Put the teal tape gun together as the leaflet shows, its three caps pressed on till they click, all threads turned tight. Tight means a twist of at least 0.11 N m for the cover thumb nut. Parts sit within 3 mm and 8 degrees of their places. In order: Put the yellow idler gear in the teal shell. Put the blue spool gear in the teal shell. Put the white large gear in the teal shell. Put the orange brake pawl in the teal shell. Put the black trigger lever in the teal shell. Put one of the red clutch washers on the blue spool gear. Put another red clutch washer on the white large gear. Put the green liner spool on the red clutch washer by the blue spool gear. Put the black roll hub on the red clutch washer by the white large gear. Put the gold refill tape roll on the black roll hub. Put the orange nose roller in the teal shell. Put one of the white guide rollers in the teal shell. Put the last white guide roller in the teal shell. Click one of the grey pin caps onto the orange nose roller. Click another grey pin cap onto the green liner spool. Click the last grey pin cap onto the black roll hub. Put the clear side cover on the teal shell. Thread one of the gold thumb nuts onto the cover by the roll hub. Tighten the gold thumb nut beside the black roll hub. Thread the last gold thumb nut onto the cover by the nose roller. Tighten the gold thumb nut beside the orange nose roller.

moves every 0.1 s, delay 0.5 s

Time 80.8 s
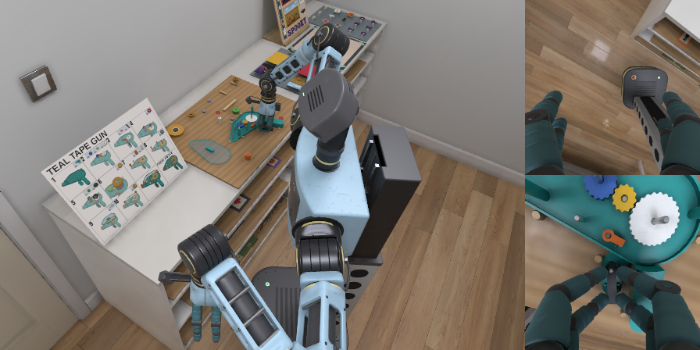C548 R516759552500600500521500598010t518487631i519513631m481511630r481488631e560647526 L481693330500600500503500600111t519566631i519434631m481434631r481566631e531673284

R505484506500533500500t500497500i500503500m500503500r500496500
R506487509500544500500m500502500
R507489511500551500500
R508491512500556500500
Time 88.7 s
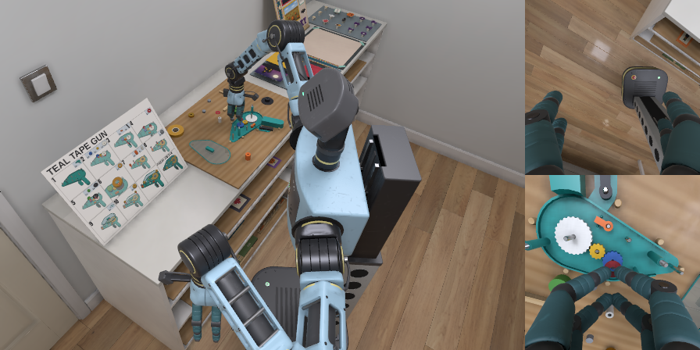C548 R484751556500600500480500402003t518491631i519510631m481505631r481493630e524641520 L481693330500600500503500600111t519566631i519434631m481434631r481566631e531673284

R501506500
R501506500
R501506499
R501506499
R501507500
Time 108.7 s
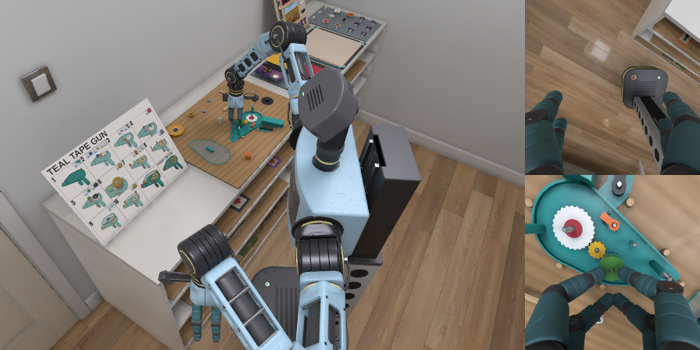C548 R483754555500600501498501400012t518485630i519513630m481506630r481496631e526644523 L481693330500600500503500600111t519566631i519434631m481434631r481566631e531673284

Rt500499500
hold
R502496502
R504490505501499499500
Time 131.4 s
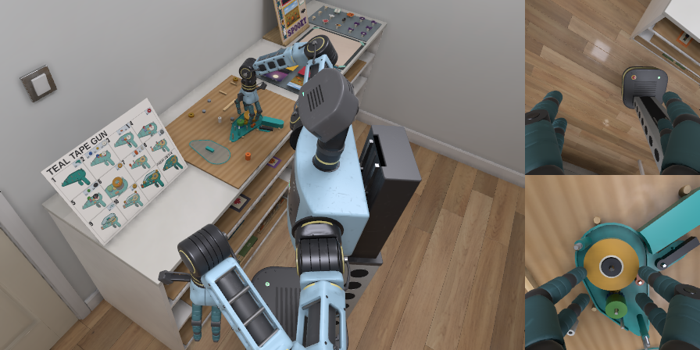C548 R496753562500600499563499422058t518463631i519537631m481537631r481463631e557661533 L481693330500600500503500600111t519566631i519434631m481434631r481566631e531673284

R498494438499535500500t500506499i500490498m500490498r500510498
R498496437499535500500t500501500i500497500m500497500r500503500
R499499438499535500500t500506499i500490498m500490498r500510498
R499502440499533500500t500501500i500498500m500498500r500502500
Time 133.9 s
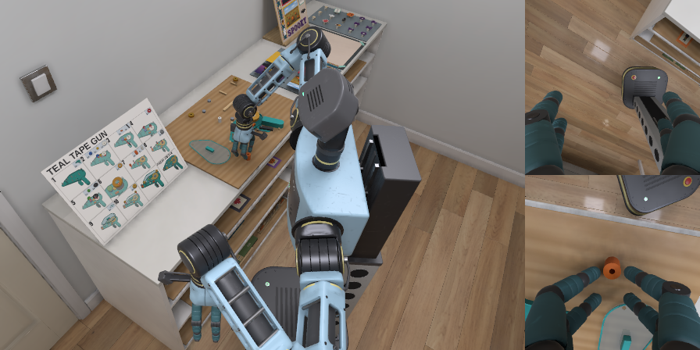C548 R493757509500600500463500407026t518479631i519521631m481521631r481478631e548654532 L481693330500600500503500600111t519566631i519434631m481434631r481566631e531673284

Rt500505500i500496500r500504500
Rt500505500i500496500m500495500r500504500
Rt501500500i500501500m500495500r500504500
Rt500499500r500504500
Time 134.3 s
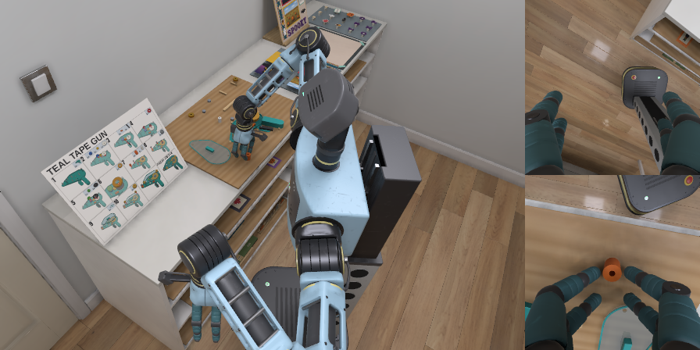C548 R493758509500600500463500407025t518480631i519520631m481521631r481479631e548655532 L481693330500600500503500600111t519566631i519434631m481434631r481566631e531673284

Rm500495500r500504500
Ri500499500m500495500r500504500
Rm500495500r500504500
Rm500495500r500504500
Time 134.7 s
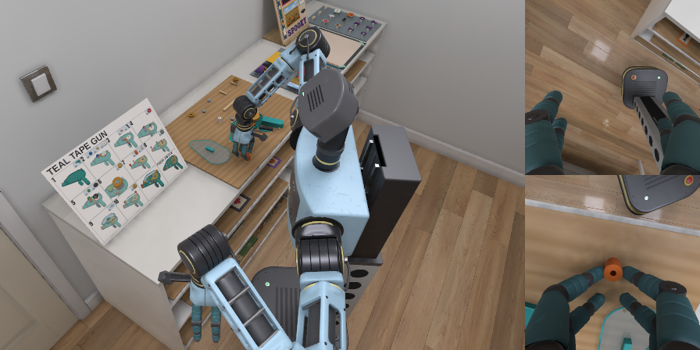C548 R493758509500600500463500407018t519484631i519518631m481515631r481484631e548655532 L481693330500600500503500600111t519566631i519434631m481434631r481566631e531673284

Rm500495500r500504500
Rr500504500
Rr500504500
Rr500505500
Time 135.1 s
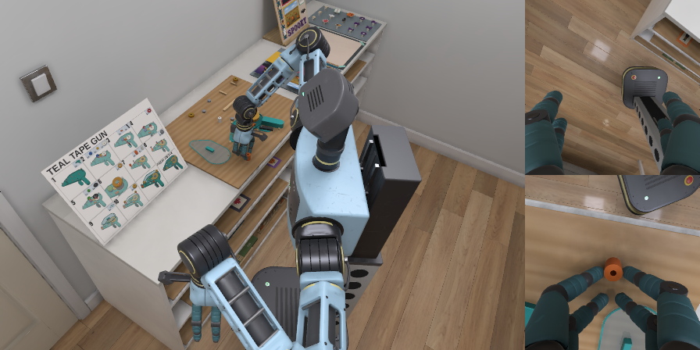C548 R493758509500600500463500407020t519483631i519519631m481509631r481488631e548655532 L481693330500600500503500600111t519566631i519434631m481434631r481566631e531673284

Rt500505498i500494498m500494497r500505497
Rt500509497i500488496m500488494r500510495
Rt500509497i500486495m500486493r500512494
hold
hold
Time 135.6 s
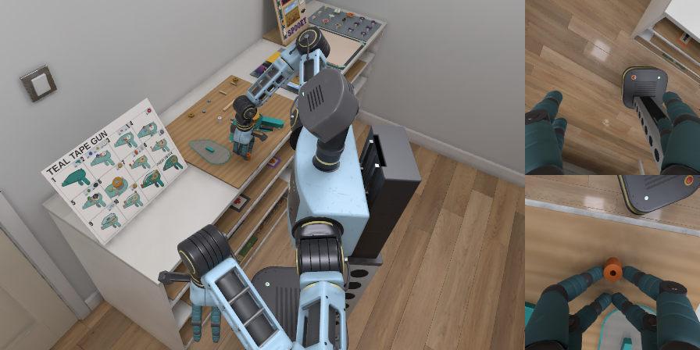C548 R493758509500600500463500407020t518483631i519518631m481506631r481492631e548655532 L481693330500600500503500600111t519566631i519434631m481434631r481566631e531673284

R500493501499499500500t500508497i500486495r500512494
R499486504499498499500m500487493
R494479510500494499500m500486493
R489476517500489500500r500513494
R482477527500483500500t500509497
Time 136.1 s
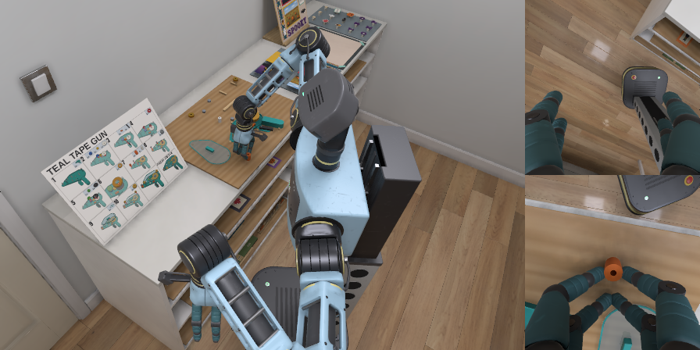C548 R493758509500600500463500407015t518485630i519517631m481504631r481493631e548655532 L481693330500600500503500600111t519566631i519434631m481434631r481566631e531673284

R476480535500478500500i500485494r500513493
R473486540500476500500
R473492540500476500500
R476497536500478501500
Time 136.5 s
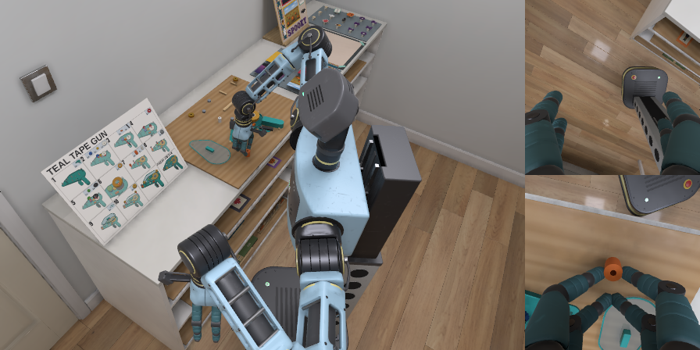C548 R491752511500600500469500405015t518485630i519516631m481504631r481493631e550652531 L481693330500600500503500600111t519566631i519434631m481434631r481566631e531673284

R480501530500481501500
R486503521501486501500
R491504514501491500500
R496503507501495500500
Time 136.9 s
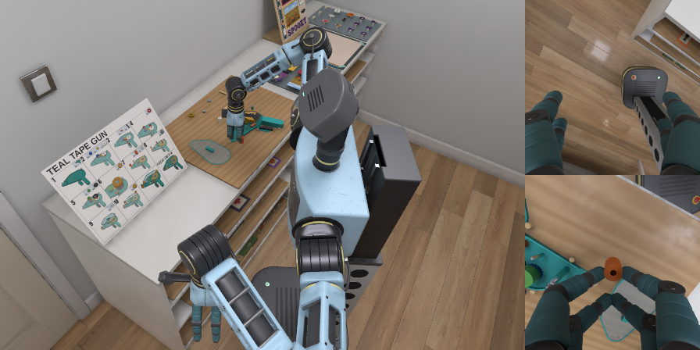C548 R483747524501600499494499400015t518485630i519516631m481504631r481493630e550656532 L481693330500600500503500600111t519566631i519434631m481434631r481566631e531673284

R498502503
hold
R501500500
hold
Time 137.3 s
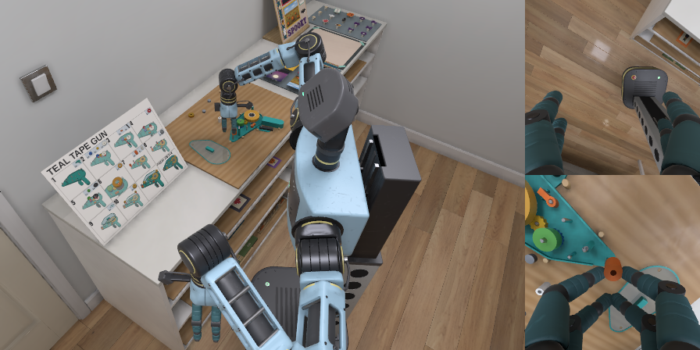C548 R477748532500600499513499401015t518485630i519516631m481504631r481493630e547662535 L481693330500600500503500600111t519566631i519434631m481434631r481566631e531673284

hold
hold
R501500499501500501500
R501501499
R501503500
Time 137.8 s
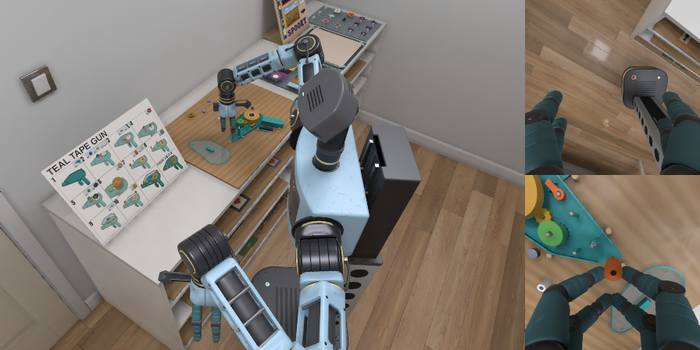C548 R476748533500600500515500401015t518485630i519516631m481504631r481493630e546663535 L481693330500600500503500600111t519566631i519434631m481434631r481566631e531673284

R501505500
R500506500
R500506500
R501506500
R501506499
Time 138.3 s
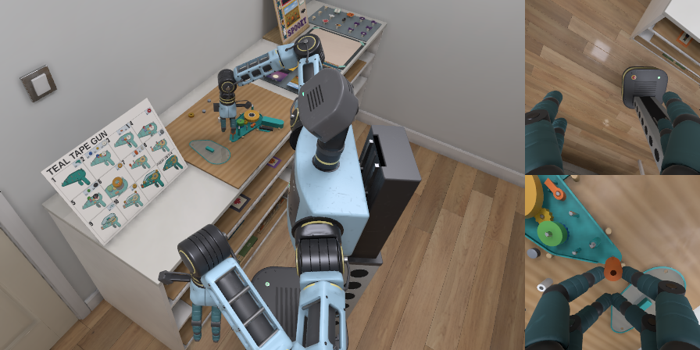C548 R476749533500600500515500401015t518485630i519516631m481504631r481493630e546662535 L481693330500600500503500600111t519566631i519434631m481434631r481566631e531673284

R501506499
R501506500
R501506500
R501506500
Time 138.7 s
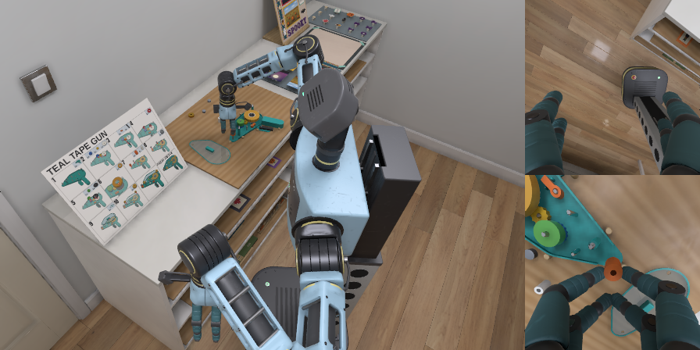C548 R476751533500600500515500401015t518485630i519516631m481504631r481493630e546663535 L481693330500600500503500600111t519566631i519434631m481434631r481566631e531673284

R501506500
R501506500
R501506500
R501506500
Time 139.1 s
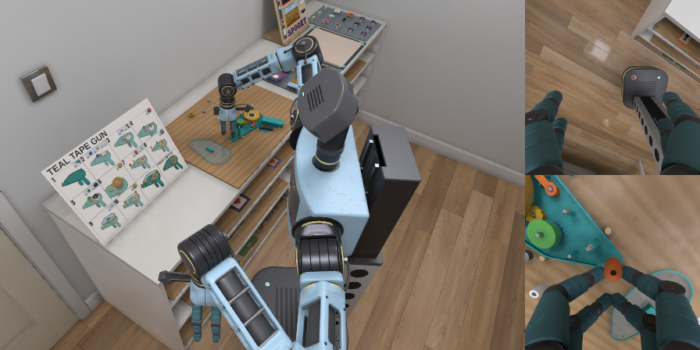C548 R476753533500600500515500401015t518485630i519516631m481504631r481493630e545665536 L481693330500600500503500600111t519566631i519434631m481434631r481566631e531673284

R501506500
R501505500
hold
hold
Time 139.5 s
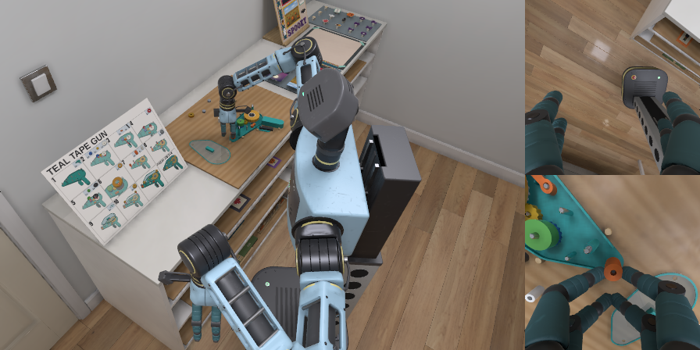C548 R476756533500600500515500401015t518485630i519516631m481504631r481493630e545666536 L481693330500600500503500600111t519566631i519434631m481434631r481566631e531673284

hold
Rt500506498i500489496m500489495r500510496
Rt500502500i500496499m500496499r500503499
Rt500499500i500501500m500501500r500499500
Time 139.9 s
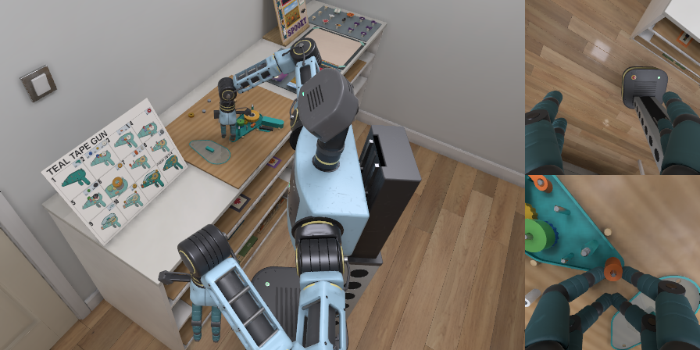C548 R476758533500600500515500401015t518485630i519516631m481504631r481493630e544667536 L481693330500600500503500600111t519566631i519434631m481434631r481566631e531673284

Rt500497500i500503500m500503500r500497500
Rt500495500i500505500m500505500r500495500
Rt500493500i500507500m500514500r500489500
Rt500497500i500504500
Rt500501500i500499500
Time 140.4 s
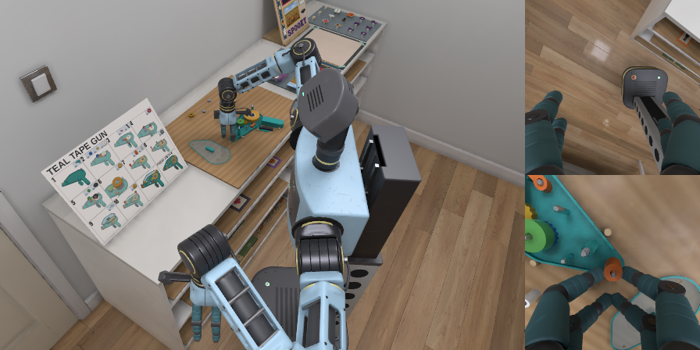C548 R476757533500600500515500401017t518484631i519517631m481505631r481492631e544667536 L481693330500600500503500600111t519566631i519434631m481434631r481566631e531673284

R501495499499500499500t500502500r500496500
R501487499t500501500
R503478502
R508470505500501500500e513483495
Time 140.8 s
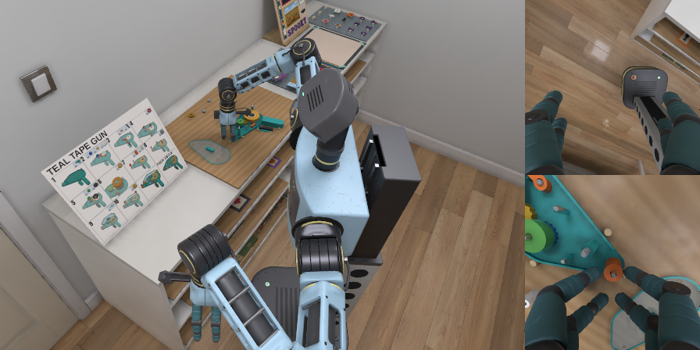C548 R476758533500600500515500401029t518478631i519523631m481516631r481483631e544667536 L481693330500600500503500600111t519566631i519434631m481434631r481566631e531673284

R519469512500503500500t500502499i500497499m500496499r500503499e520474491
R534472522500505500500t500505499i500492498m500491498r500508498
R547478531500506500500t500501500i500498500m500497499r500502500
R555483537500507500500t500504499i500494498m500493498r500506498
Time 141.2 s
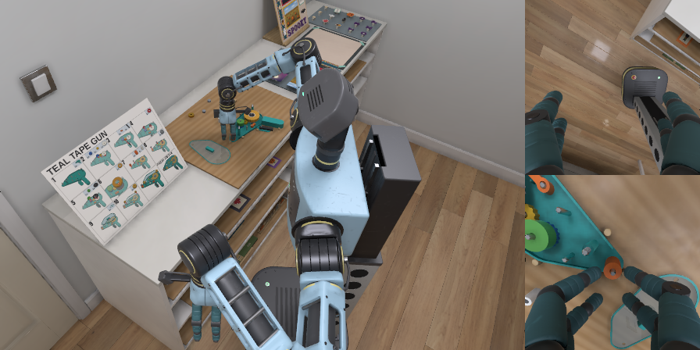C548 R477754533501600500515500401025t518480631i519521631m481520631r481480631e545665536 L481693330500600500503500600111t519566631i519434631m481434631r481566631e531673284

R559488539500508500500t500499501i500502501m500504501r500498501
R560492540500508499500m500504501
R561495541500508499500
R561497541500508499500i500502501
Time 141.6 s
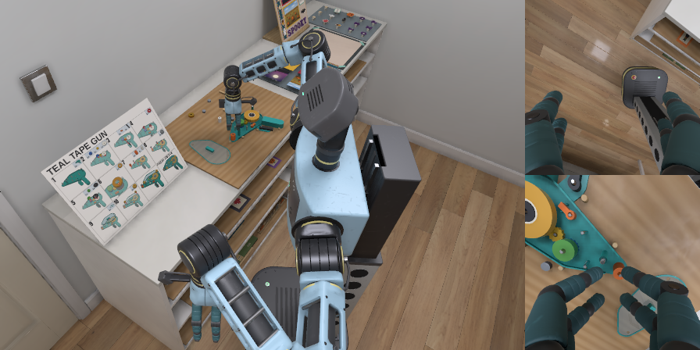C548 R486745539500600500510500401017t518483630i519516630m481515630r481484630e553655532 L481693330500600500503500600111t519566631i519434631m481434631r481566631e531673284

R561499541500508499500
R561501540500508499500e523502490
R562503540501508499500r500499500e521506493
R562505540501508499500
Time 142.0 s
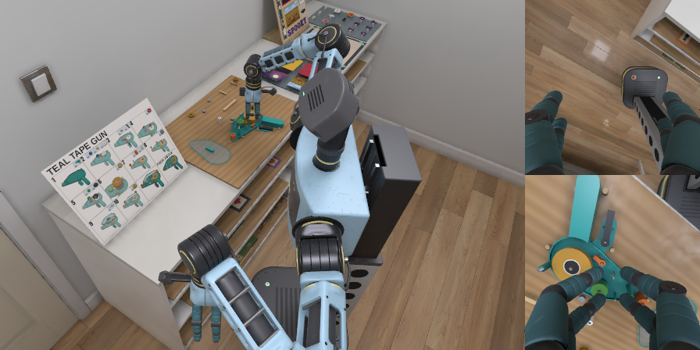C548 R505742553500600499501499400019t518482631i519517631m481517631r481483631e564647525 L481693330500600500503500600111t519566631i519434631m481434631r481566631e531673284

R559507539501507499500
R556510538501507499500
R549512533501506499500
R540515527500505499500
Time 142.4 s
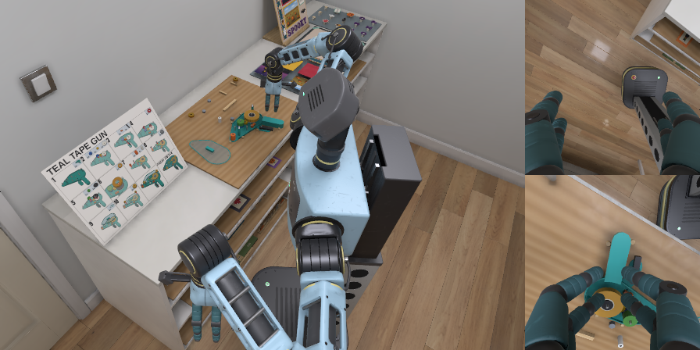C548 R526742566500600499492499400020t518482631i519518631m481518631r481482631e573647521 L481693330500600500503500600111t519566631i519434631m481434631r481566631e531673284

R529515520500504499500
R519515513
R510512506
R504507502
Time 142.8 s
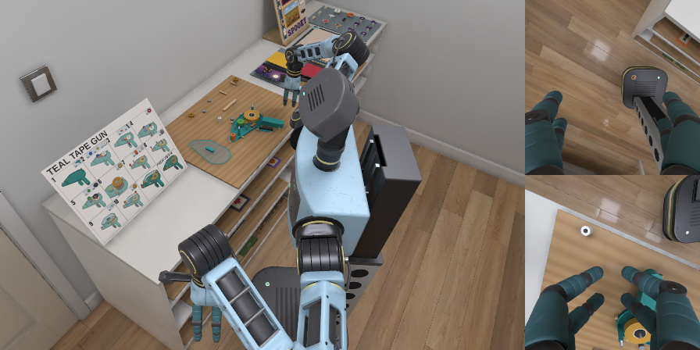C548 R545745579500600499483499401020t518482631i519518631m481518631r481482631e577652521 L482693330500600500503500600111t519566631i519434631m481434631r481566631e531673284

hold
hold
hold
R500507500501500500500
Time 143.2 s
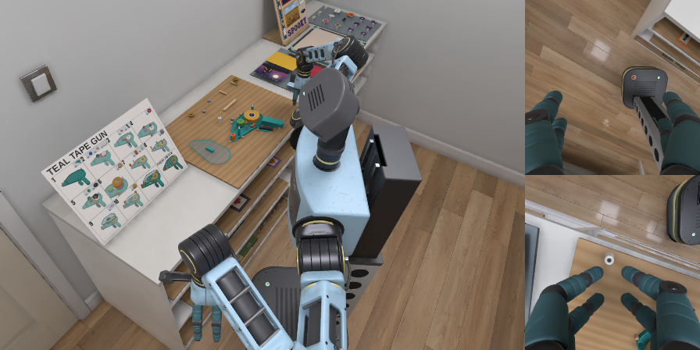C548 R553750584500600499480499402020t518482631i519518631m481518631r481482631e577656523 L482693330500600500503500600111t519566631i519434631m481434631r481566631e531673284

R500515500502500500500
R500520500
R499519500
R500514500
R500509500e501508503
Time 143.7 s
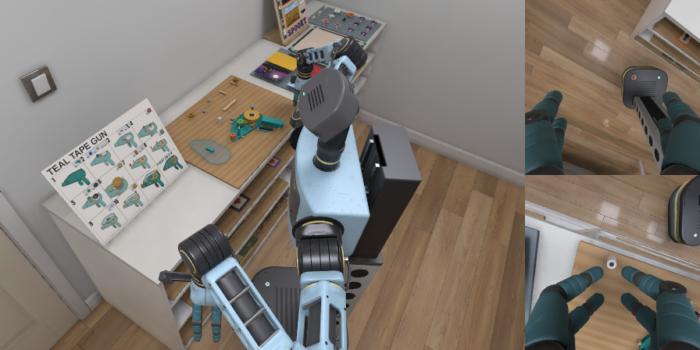C548 R553751584500600499480499402020t518482631i519518631m481518631r481482631e577657524 L482693330500600500503500600111t519566631i519434631m481434631r481566631e531673284

Re502505501
R500502499
hold
Rt500505500i500495500m500496500r500505500
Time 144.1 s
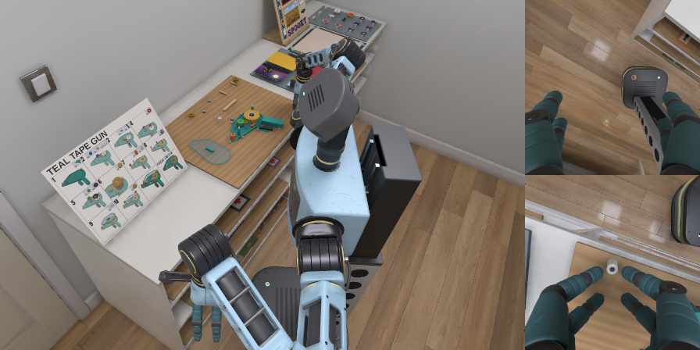C548 R553757585500600501480501402020t518482631i519518631m481518631r481482631e575659526 L482693330500600500503500600111t519566631i519434631m481434631r481566631e531673284

hold
Rt500505500i500495500m500496500
Rt500505500i500495500m500496500r500505500
Rt500501500i500499500m500496500r500505500
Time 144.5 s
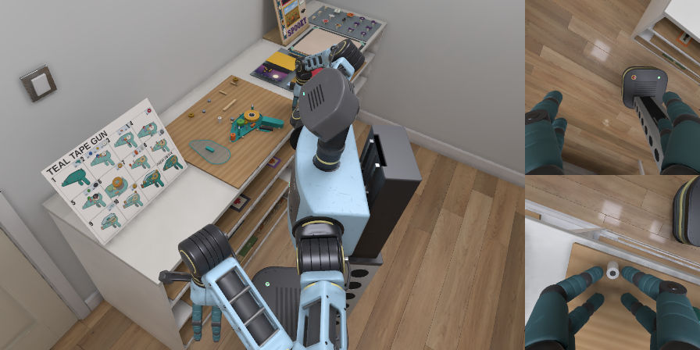C548 R553759585500600501480501402020t518482631i519518631m481518631r481482631e576660526 L482693330500600500503500600111t519566631i519434631m481434631r481566631e531673284

Rm500496500r500505500
Ri500500499m500496500r500505500
Rm500496500r500505500
Rm500496500r500505500
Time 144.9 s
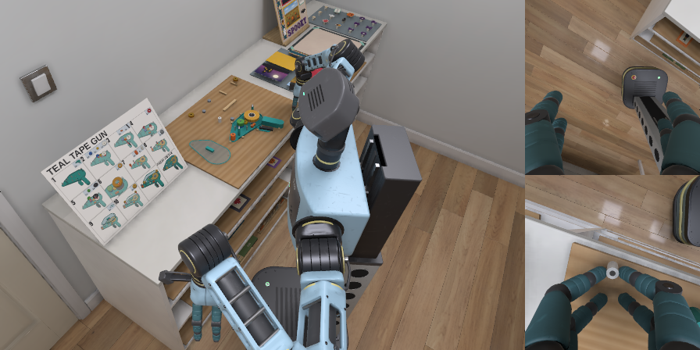C548 R553759585500600501480501402011t518487632i519514632m481514631r481487631e576660526 L482693330500600500503500600111t519566631i519434631m481434631r481566631e531673284

Rm500496500
Rt500503499i500497499m500498499r500502499
Rt500506498i500492498m500494497r500507497
Rr500506497
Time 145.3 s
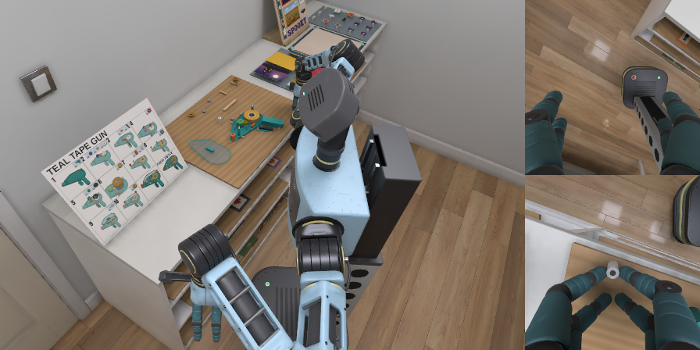C548 R553759585500600501480501402012t518487632i519515631m481509631r481493631e576660526 L482693330500600500503500600111t519566631i519434631m481434631r481566631e531673284

Ri500492497r500506497
Rm500494497r500506497
Rt500505498i500492497
Rr500507497
Ri500492497m500493497
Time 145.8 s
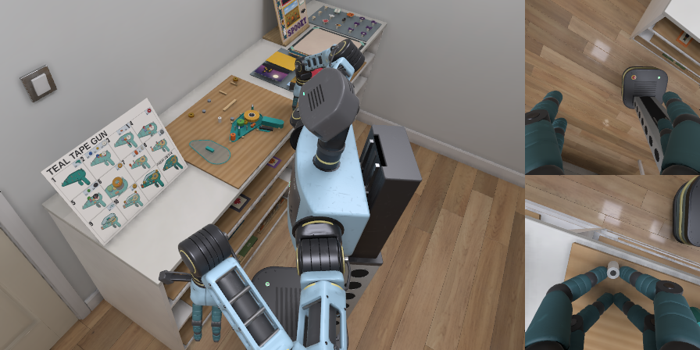C548 R553759585500600501480501402010t518488631i519514631m481507631r481495631e576660526 L482693330500600500503500600111t519566631i519434631m481434631r481566631e531673284

hold
R499496499t500506498i500491497
R496489497499500501500m500492497r500508496
R487482493499499501500
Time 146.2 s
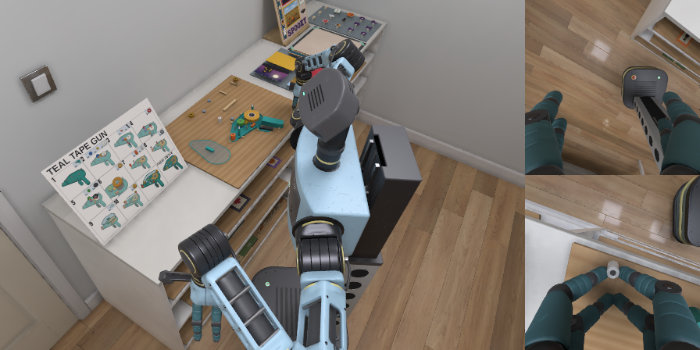C548 R553759585500600501480501402009t518488631i519514631m481507630r481495631e576660526 L482693330500600500503500600111t519566631i519434631m481434631r481566631e531673284

R476478487499497500500i500490496
R461477480500495500500
R448480473500493500500t500507497i500488495m500490495r500510495
R439483468500493500500t500508497i500487495m500489495r500511495e488487500
R434487465499492501500t500509496i500486494m500488494r500512494e485491503
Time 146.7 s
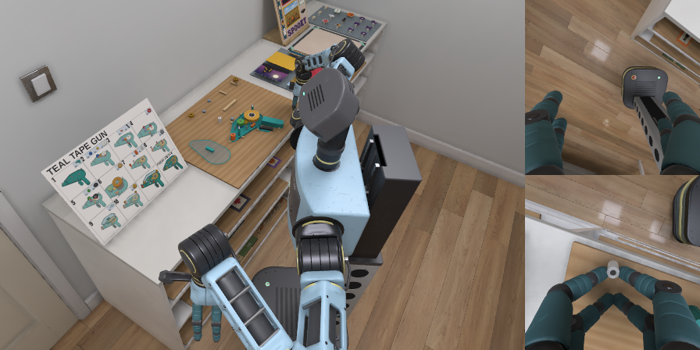C548 R552757584500600500480500402009t518489631i519514631m481507630r481495631e576659525 L482693330500600500503500600111t519566631i519434631m481434631r481566631e531673284

R432490464499492501500i500485493m500487493r500513493e481496507
R431493464499491501500e477500510
R430495463500491501500i500485494m500487494e474505513
R430498463500491501500e472511515
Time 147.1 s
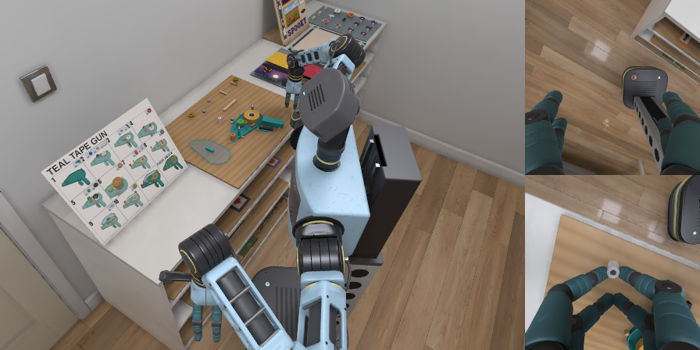C548 R538750578500600500486500401008t518489631i519513631m481507630r481495631e573653524 L482693330500600500503500600111t519566631i519434631m481434631r481566631e531673284

R431500464500492501500
R434503465499492501500
R440505468499493501500
R449507473500494501500
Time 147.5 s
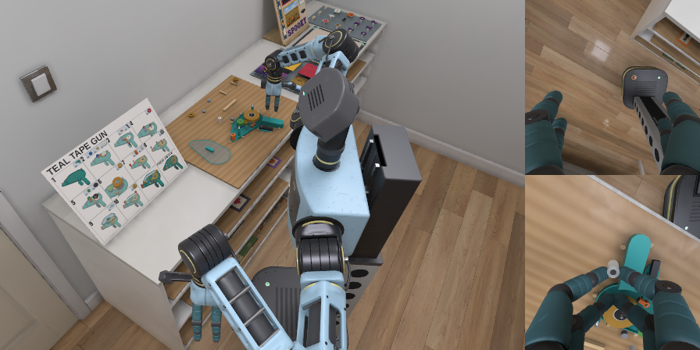C548 R515747566500600500495500400007t518489631i519513631m481506630r481495630e566652527 L481693330500600500503500600111t519566631i519434631m481434631r481566631e531673284

R461508479500496501500t500507498i500487495m500489495r500511495
R473509486500497501500t500506498i500489496m500491496r500510496
R485508491t500505498i500490496m500492496r500508496
Rt500504499i500494498m500495498r500505498
